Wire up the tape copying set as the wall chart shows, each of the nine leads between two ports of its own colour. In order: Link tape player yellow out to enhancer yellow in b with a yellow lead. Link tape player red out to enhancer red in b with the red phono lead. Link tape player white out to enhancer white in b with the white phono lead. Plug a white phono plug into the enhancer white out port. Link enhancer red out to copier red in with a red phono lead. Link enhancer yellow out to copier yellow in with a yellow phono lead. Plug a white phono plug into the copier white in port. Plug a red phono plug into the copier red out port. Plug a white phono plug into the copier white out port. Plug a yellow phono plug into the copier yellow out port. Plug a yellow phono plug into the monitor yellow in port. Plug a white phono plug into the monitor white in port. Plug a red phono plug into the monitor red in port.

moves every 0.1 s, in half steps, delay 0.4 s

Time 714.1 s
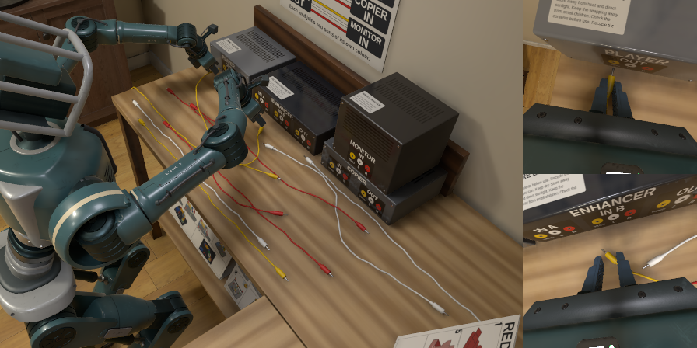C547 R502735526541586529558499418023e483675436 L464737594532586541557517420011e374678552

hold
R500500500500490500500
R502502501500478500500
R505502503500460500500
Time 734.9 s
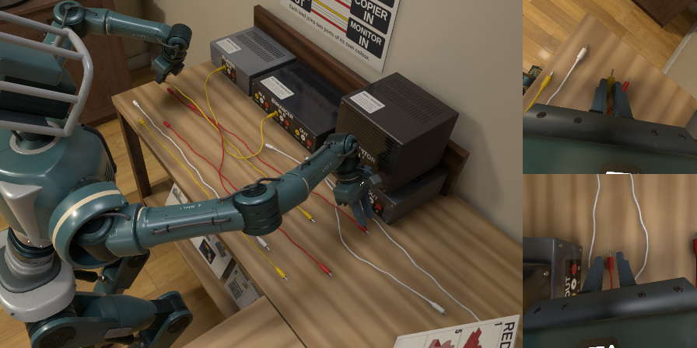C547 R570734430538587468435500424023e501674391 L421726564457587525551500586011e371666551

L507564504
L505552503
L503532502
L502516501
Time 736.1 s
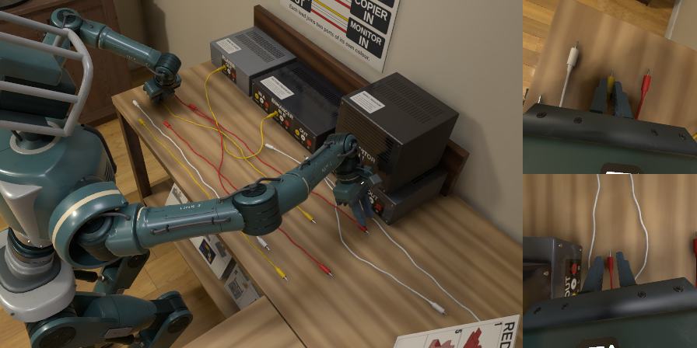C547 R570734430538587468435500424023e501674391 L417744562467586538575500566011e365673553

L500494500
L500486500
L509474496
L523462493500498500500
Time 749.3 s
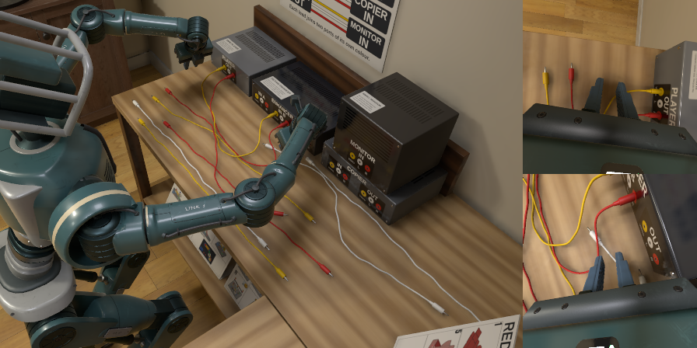C547 R521736499476587544587500549018e500689407 L444724582477587544588500547023e383667547

R500510500
R500504500
R500504500500500500482
hold
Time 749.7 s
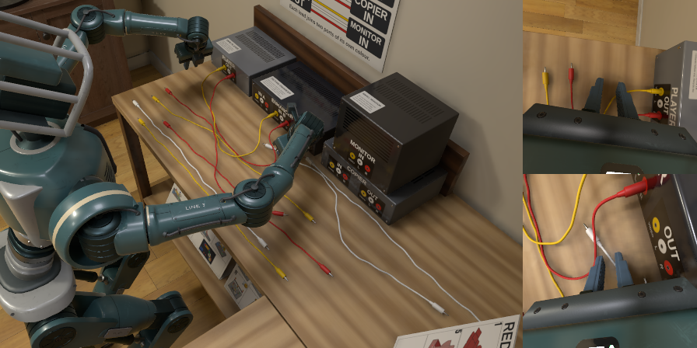C547 R519744501475587543585499552018e499692410 L444724582477587544588500547023e383667547

hold
hold
hold
hold
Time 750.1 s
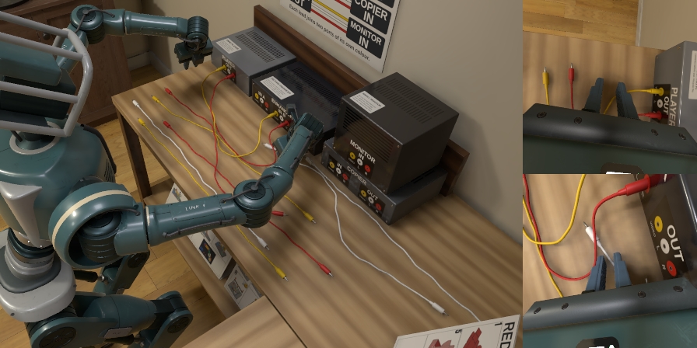C547 R519745500475587543585499552010e499693410 L444724582477587544588499547023e383667547

hold
R504500493
R506498483
R512494465500502500500
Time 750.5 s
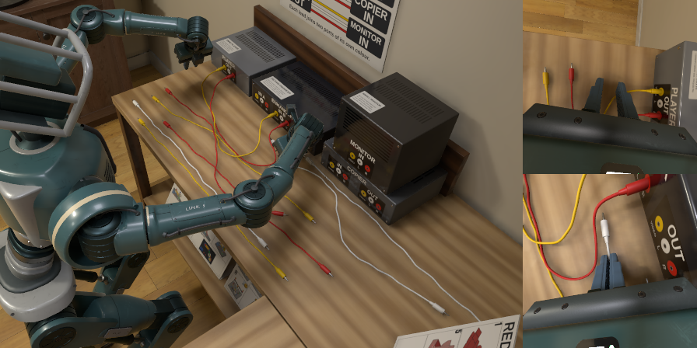C547 R519745500475587543585499552003e499693410 L444724582477587544588499547023e383667547

R518492455500504500500
R523490446500506500500
R523486444
R514474450499504502500
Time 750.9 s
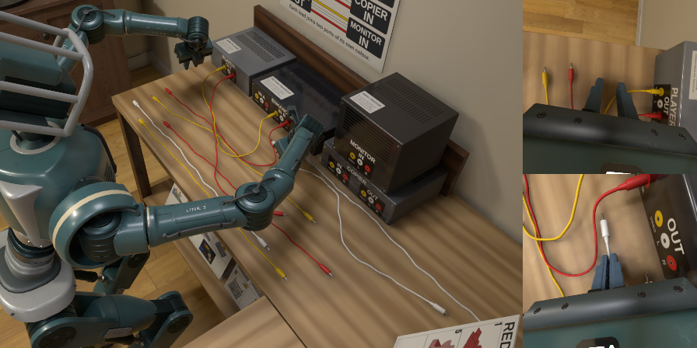C547 R520745498475587543586499552003e499693408 L444724582477587544588500547023e383667547

R502460459e506476459
R484442472500502500500e507466462
R472428485
R466424494
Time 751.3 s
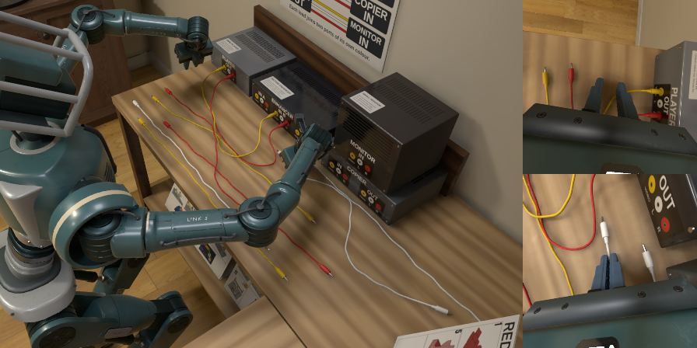C547 R524743488477587544587499549003e502693397 L444724582477587544588500547023e383667547

R467430496
R476450497
R487470499
R496488500
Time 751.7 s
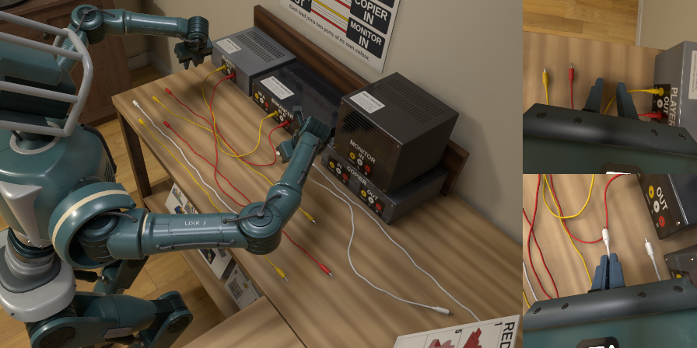C547 R522731482478587544588499547003e503687389 L444724582477587544588500547023e383667547

hold
hold
R500500500
R499500502
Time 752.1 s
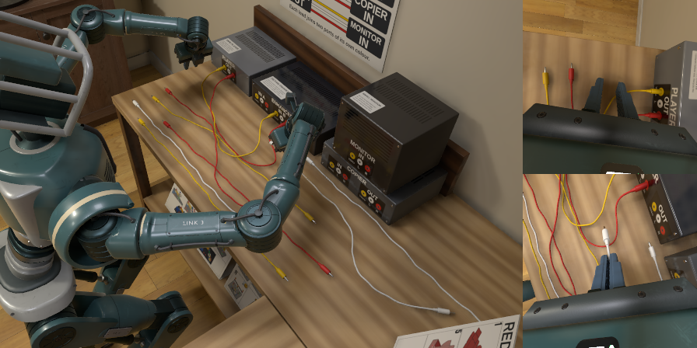C547 R516720481477587544588499547003e502682387 L444724582477587544588500547023e383667547

R494500510
R487500525
R474502550e498494538
R462502570501502503500e495488558
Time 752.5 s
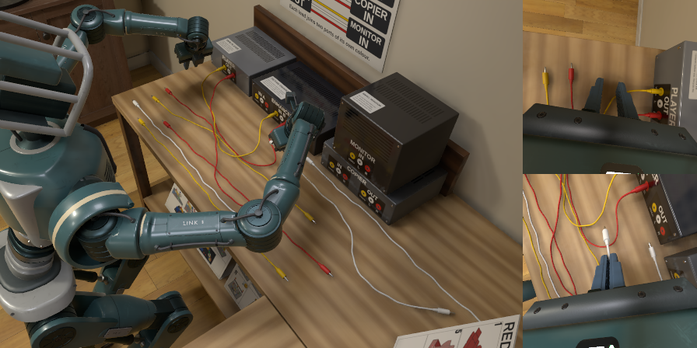C547 R516720481477587544588499547003e502682387 L444724582477587544588500547023e383667547

R452502586
R451504592500504500500
R450504594
R451506592
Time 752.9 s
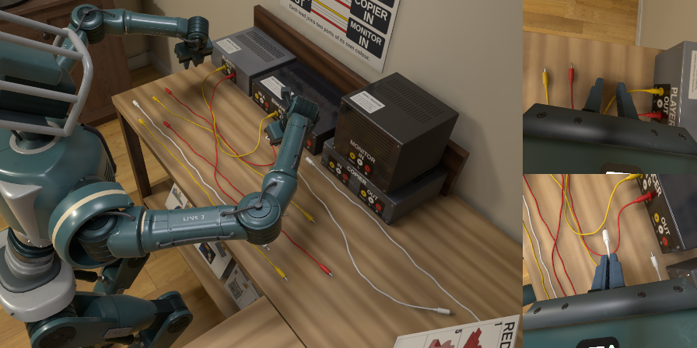C547 R512720489477587544588499547003e502682391 L444724582477587544588500547023e383667547

R453514588e472504581
R456524583e467504576
R461534575e466512571
R465542568502500501500e465520561
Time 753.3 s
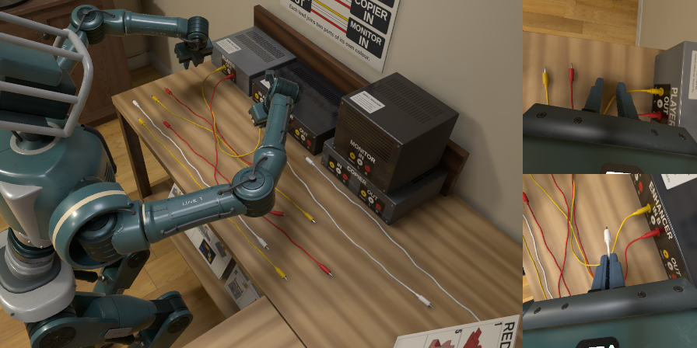C547 R502721508477587544589500546003e499681407 L444724582477587544588500547023e383667547

R469548558
R473552552500498500500
R477552545
R483550536
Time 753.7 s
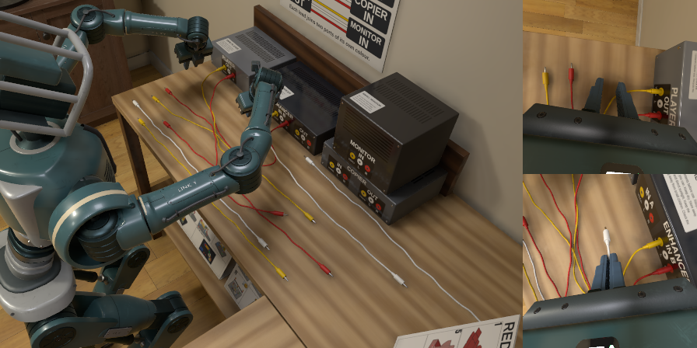C547 R493726525477587544589500546003e492682424 L444724582477587544588500547023e383667547

R488546523
R494538513
R497524505
R499512502
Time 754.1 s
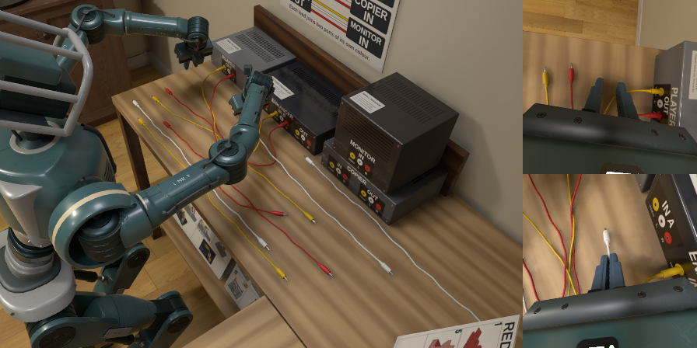C547 R487737535476587544588501547003e484688436 L444724582477587544588500547023e383667547

R500506500500498500500
hold
R500500500500500500500
hold
